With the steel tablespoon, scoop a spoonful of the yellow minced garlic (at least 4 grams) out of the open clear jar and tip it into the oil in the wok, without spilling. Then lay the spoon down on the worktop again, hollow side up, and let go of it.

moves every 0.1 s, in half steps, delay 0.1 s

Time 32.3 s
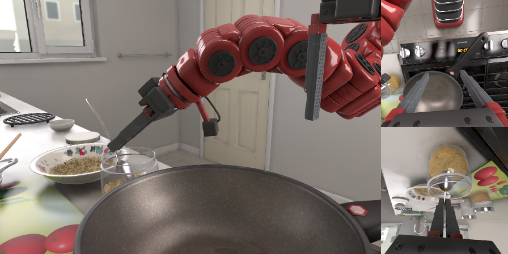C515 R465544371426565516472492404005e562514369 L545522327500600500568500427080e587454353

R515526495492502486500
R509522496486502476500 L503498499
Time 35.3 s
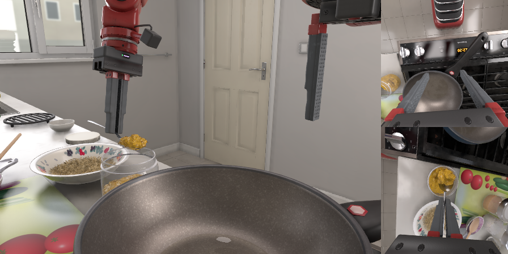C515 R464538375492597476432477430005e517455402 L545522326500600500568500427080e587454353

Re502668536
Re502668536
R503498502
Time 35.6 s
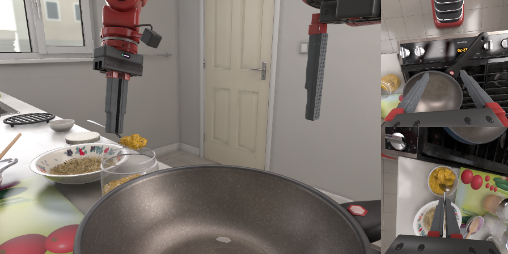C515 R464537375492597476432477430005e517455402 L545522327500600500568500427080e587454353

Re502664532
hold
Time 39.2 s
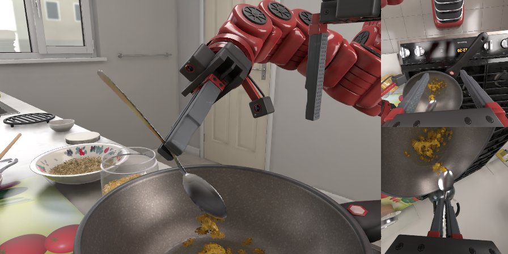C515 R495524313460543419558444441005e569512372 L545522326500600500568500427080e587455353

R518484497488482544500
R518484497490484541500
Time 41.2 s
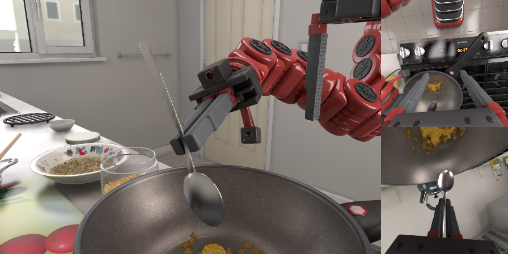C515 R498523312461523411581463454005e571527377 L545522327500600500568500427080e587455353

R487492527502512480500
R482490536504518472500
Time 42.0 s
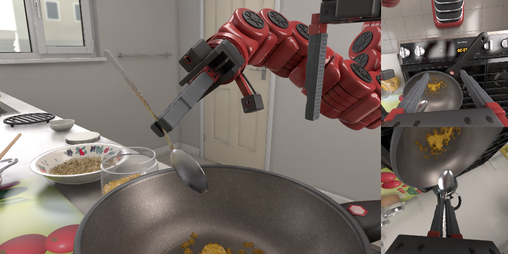C515 R491521323454541421556444438005e566517377 L545522327500600500568500427080e587455353

R476498553513526461500
R477502556513526461500
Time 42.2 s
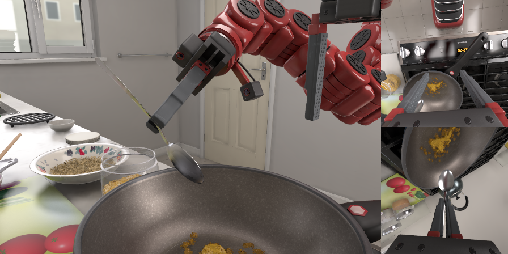C515 R489521327454549426545441433005e563514377 L545522327500600500568500427080e587455353

R475504559513526461500
R475504562512526463500
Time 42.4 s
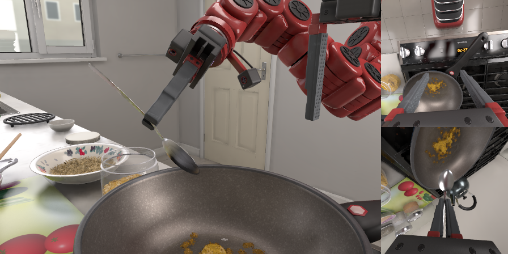C515 R487522332454557431533439428005e560510378 L545522327500600500568500427080e587455353

R476508569513528461500
R476508574510528462500e448450537
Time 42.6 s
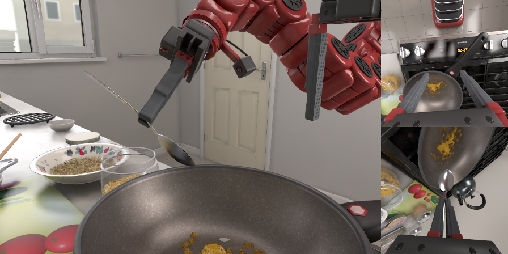C515 R485523337456564437520439424005e556507379 L545522327500600500568500427080e587455353

R476514581511526460500e448450553
R475516590509526461500e446456568
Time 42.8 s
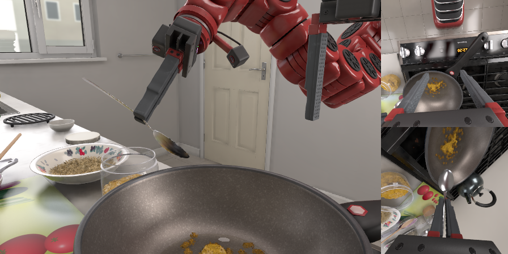C515 R482523342459571443507440420005e551503382 L545522327500600500568500427080e587455353

R474522605506526462500
R471524617504528465500
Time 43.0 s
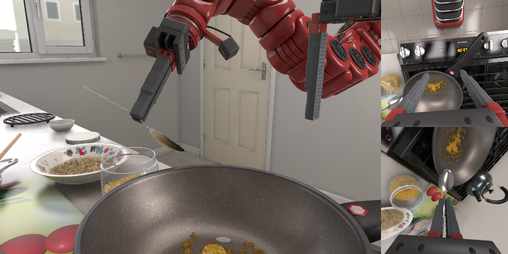C515 R480525349463577448495442419005e547499387 L545522327500600500568500427080e587455353

R472532627500528468500
R472532632498528471500e459494615
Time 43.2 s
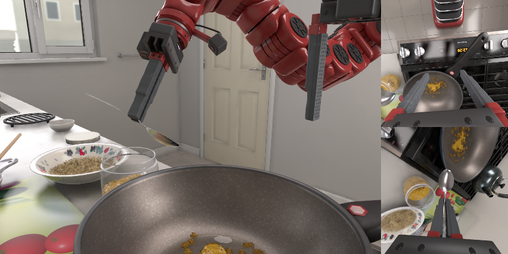C515 R478527358467581452482444419005e542497394 L545522327500600500568500427080e587455353

R476538632496528475500e468500615
R476540632495530476500e474498617
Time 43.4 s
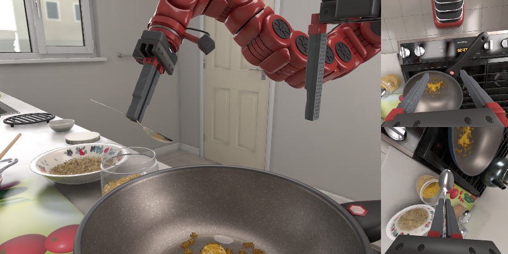C515 R475530369470584454471446421005e538497403 L545522326500600500568500427080e587455353

R480546630497530477500e474496619
R479548627498532476500e476484629
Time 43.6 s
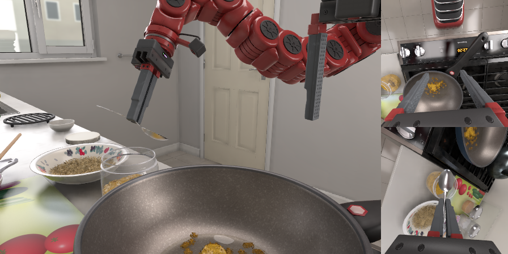C515 R473534380472585456461448424005e536497413 L545522327500600500568500427080e587455353

R483554624500530472500e472470636
R487562622500532468500e464456634
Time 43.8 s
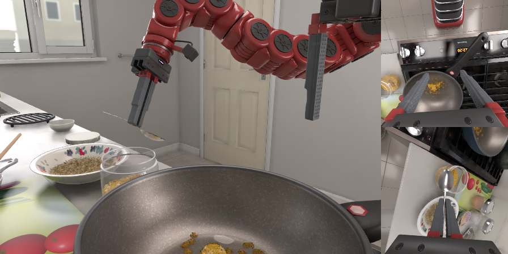C515 R470538390474587457451450428005e534496423 L545522327500600500568500427080e587455353

R489570614500530465500e455458613
R492578604500530465500e449466584
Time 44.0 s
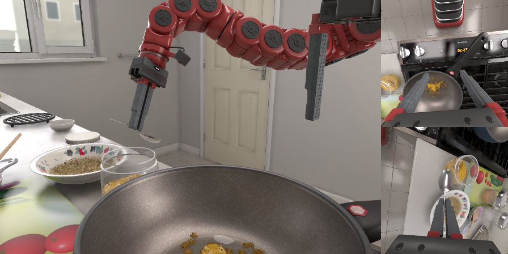C515 R469543400479589460441455433005e532493434 L545522326500600500568500427080e587455353

R492574581498524471500
R493568556500518479500
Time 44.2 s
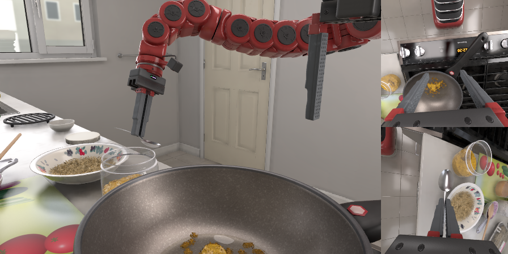C515 R468550409486591461431462438005e528490442 L545522327500600500568500427080e587455352

R497556533500510488500
R502546517501506494500
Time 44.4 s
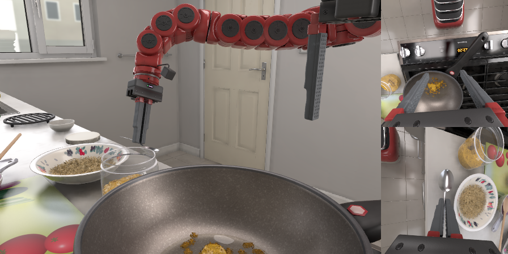C515 R467556415490591461425467443005e524488445 L544522327500600500568500427080e587455353

R505534507
R503524502
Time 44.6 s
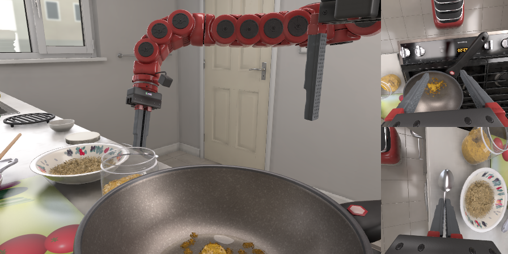C515 R467561417492592461423469444005e522489446 L544522327500600500568500427080e587455353

R502514501
R503508499
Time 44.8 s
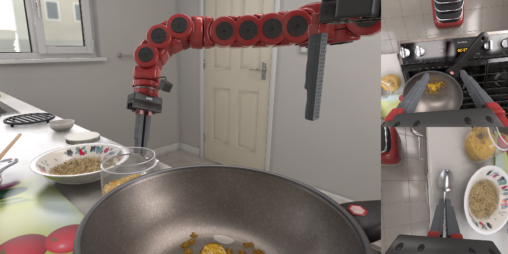C515 R467564417492592461422470445005e522490445 L545522327500600500568500427080e587455353

hold
R504500500
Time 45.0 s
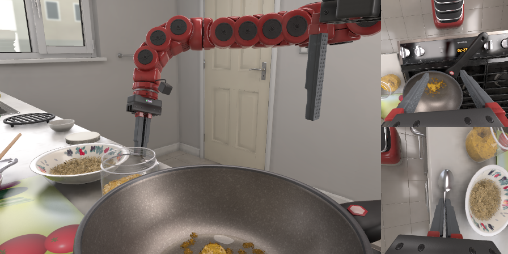C515 R467565417492592461422470445005e522491445 L545522326500600500568500427080e587455352

hold
hold
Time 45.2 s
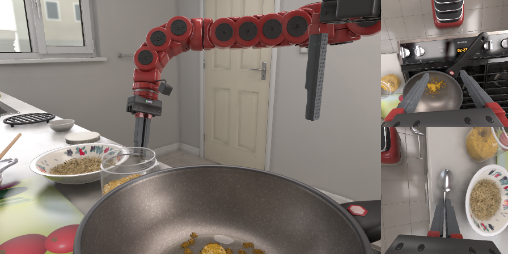C515 R467565417492592462422470445005e522491445 L545522326500600500568500427080e587455352

R504498500500500500510
R504498500500500500509
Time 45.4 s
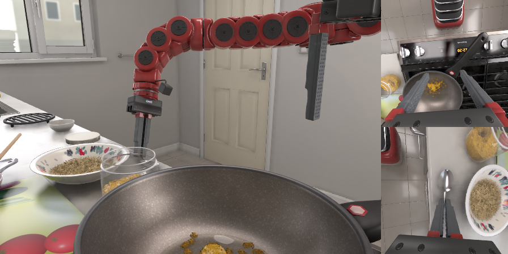C515 R467565417492592461423470445005e522491445 L545522326500600500568500427080e587455352

hold
hold
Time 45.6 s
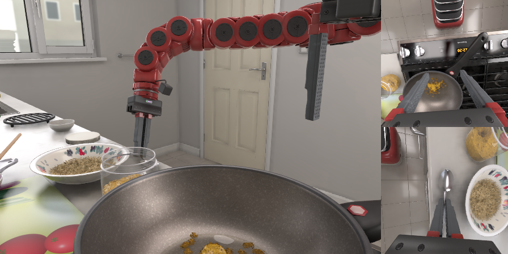C515 R467565417492592461422470445013e522491445 L545522327500600500568500427080e587455352

hold
R505488503
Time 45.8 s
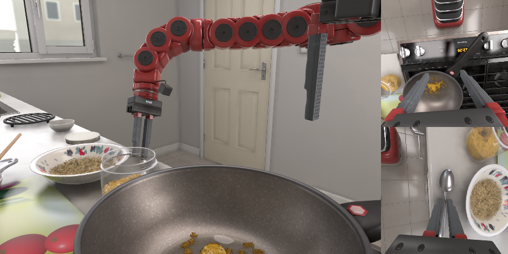C515 R467565417492592461422470445014e522491445 L545522327500600500568500427080e587455353

R505478507500500500510
R505458515
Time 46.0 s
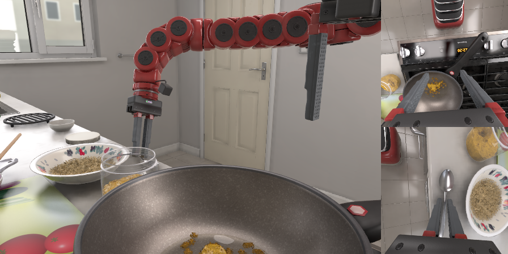C515 R467565417492592461422470445014e522491445 L545522327500600500568500427080e587455353

R507436520500500500524
R504414521
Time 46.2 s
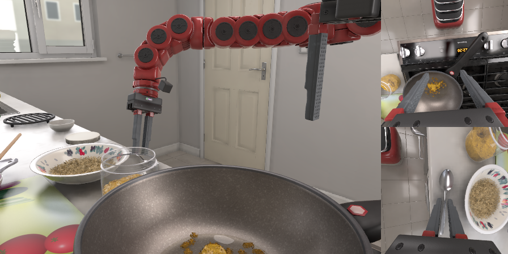C515 R467563418492592462422470445022e522490446 L545522327500600500568500427080e587455353

R502400520500500500515
R497400512
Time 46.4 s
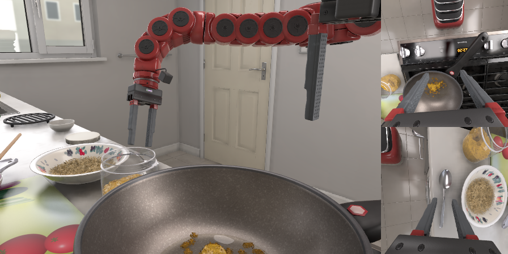C515 R467557420492592462422470445038e523487447 L545522327500600500568500427080e587455353

R494408506498500499513
R493430500
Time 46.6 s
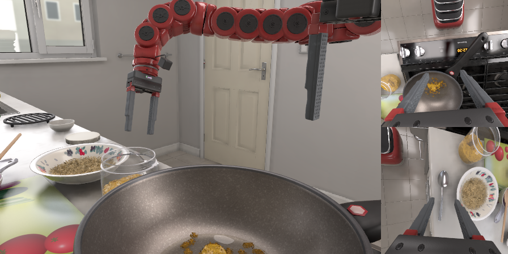C515 R467548422491592462422470445051e523483449 L545522327500600500568500427080e587455352

R498450496
R501470498
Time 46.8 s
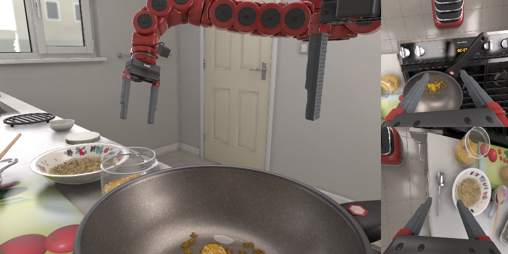C515 R466542422491592461422469445064e522477449 L545522327500600500568500427080e587455352

hold
hold
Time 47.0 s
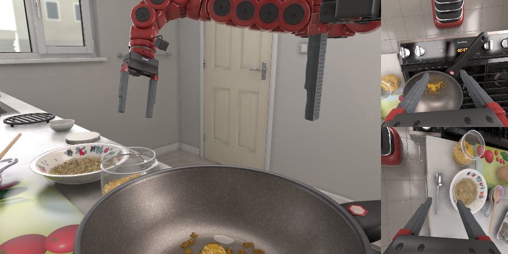C515 R465539422491592461422469445064e521474449 L545522327500600500568500427080e587455352

hold
hold
